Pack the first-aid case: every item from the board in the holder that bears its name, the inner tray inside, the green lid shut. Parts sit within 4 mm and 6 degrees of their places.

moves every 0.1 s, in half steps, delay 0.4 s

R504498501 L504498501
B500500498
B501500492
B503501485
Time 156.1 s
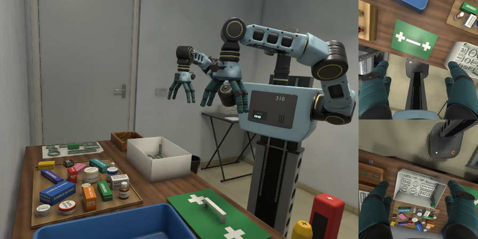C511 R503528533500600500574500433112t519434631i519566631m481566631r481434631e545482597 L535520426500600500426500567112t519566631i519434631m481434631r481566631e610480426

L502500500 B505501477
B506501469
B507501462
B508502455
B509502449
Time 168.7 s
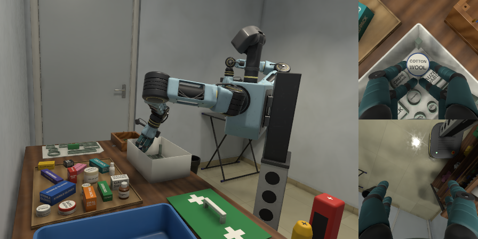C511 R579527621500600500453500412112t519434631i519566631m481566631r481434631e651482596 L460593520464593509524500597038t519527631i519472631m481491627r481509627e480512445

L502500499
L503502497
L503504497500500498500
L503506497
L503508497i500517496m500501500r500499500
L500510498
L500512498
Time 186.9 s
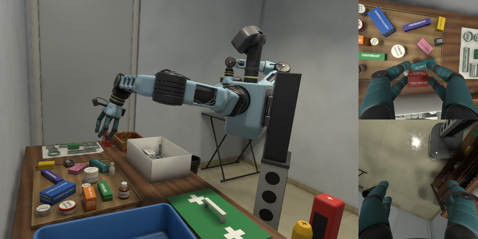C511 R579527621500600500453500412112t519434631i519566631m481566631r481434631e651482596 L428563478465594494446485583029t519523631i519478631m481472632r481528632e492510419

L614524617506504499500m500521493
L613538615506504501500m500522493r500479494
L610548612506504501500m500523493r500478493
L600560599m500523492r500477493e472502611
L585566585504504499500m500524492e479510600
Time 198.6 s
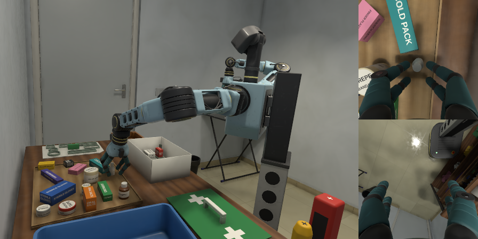C511 R579527621500600500453500412112t519434631i519566631m481566631r481434631e651482596 L439600469482597517583506556028t519522631i519477631m481477631r481523631e500520409

Lt500500499i500500499m500505500r500495500
Li500500499r500495500
Lm500505500r500495500
Lm500505500r500495500
Lr500495500
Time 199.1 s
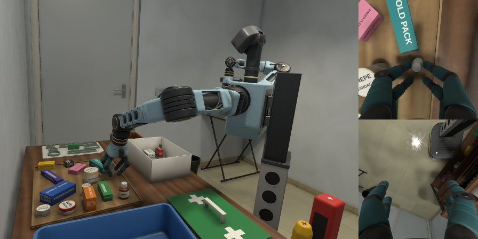C511 R579527621500600500453500412112t519434631i519566631m481566631r481434631e651482596 L439601469481597517583506556018t519516632i519481632m481483631r481516631e500520409

Li500499500m500505500r500495500
Lm500505500r500495500
Lm500505500r500495500
Lt500498499i500504499m500503498r500496498
Lt500492497i500514496m500512494r500488494
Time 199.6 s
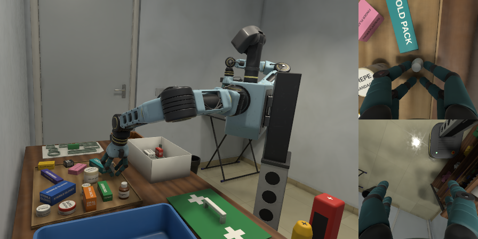C511 R579527621500600500453500412112t519434631i519566631m481566631r481434631e651482596 L439601469481597517583506556020t519517631i519480631m481490631r481510631e500520409

Lt500496501i500504501m500503500r500498500
Lt500497499i500505498m500507497r500493497
Lt500491497i500514495m500515493r500484492
Lt500486493i500524489m500524486r500476485
Li500523490
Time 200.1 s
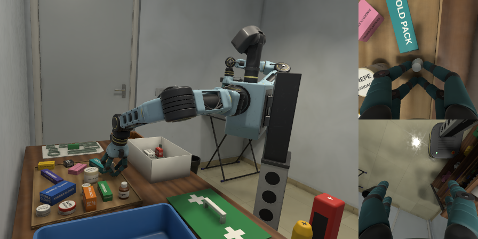C511 R579527621500600500453500412112t519434631i519566631m481566631r481434631e651482596 L439601469481597517583506556017t519516630i519482630m481494630r481505631e500520409

L500494500t500486494i500523490r500476486
L502476500
L502452500
L509422506498510500500
L517402516498520500500
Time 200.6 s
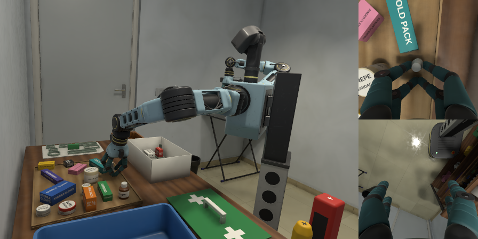C511 R579527621500600500453500412112t519434631i519566631m481566631r481434631e651482596 L439601469481597517583506556016t519514630i519482631m481495631r481505631e500520409

L536394539497532497500
L556396560497542497500e497478505
L576412581497552497500e489474514
L587432594497556497500
L595454602499560498500
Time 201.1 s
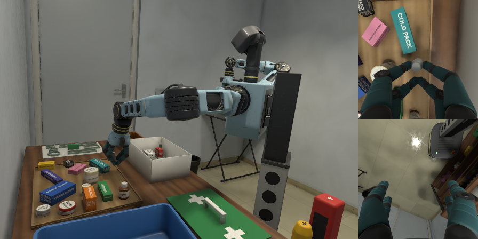C511 R579527621500600500453500412112t519434631i519566631m481566631r481434631e651482596 L441587470482597517586507550016t519514630i519482631m481494631r481505631e502519407

L600474608499562496500
L602494608501562496500
L602510608503562497500e453478561
L599530603504558499500e454482567
L593548595504554499500e454486574
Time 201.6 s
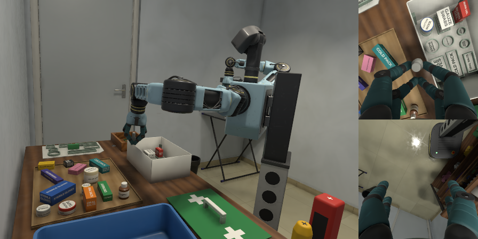C511 R579527621500600500453500412112t519434631i519566631m481566631r481434631e650482596 L457571489491597520599507513016t519514630i519482631m481494631r481505631e499514410

L578566580506546499500
L560576561506538499500
L540578538506530499500
L524572520504522499500
L513560507
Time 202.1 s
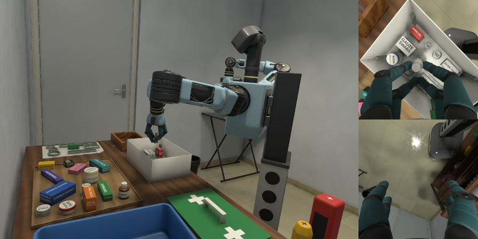C511 R579527621500600500453500412112t519434631i519566631m481566631r481434631e651482596 L478576512501597522595506470016t519514630i519482631m481494631r481505631e489510423

L506546501
L504526499
hold
hold
L500500498
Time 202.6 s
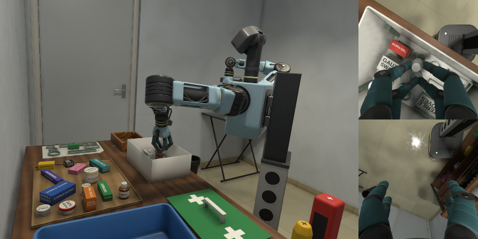C511 R579527621500600500453500412112t519434631i519566631m481566631r481434631e651483596 L485592519506597524588506454016t519514630i519482631m481494631r481505631e484514433

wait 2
L502502499500500498500
L504504501499500496500
L506508501497500495500
L506508501497500495500
L506510499497500495500
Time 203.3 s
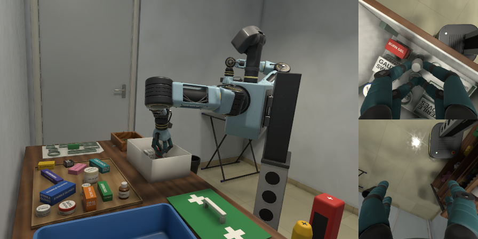C511 R579527621500600500453500412112t519434631i519566631m481566631r481434631e651483596 L485594519506597525588507454016t519514630i519482631m481494631r481505631e484515433

L504510499497500495500
L504510499
L502510499499500498500
L502510499
L502510499
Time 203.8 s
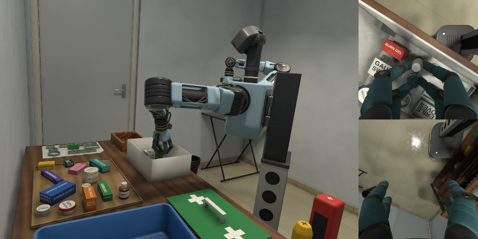C511 R579527621500600500453500412112t519434631i519566631m481566631r481434631e651483596 L486596519509597523589503454016t519514630i519482631m481494631r481505631e483516435

L502508499
L500508498
L500510498
L500512498t500487495i500524489
L502512499
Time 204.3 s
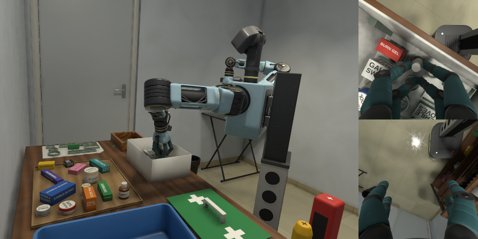C511 R579527621500600500453500412112t519434631i519566631m481566631r481434631e651483596 L486598519511597522589500454016t519514630i519482631m481494631r481505631e483517436

L500500498
L500498498
hold
hold
hold
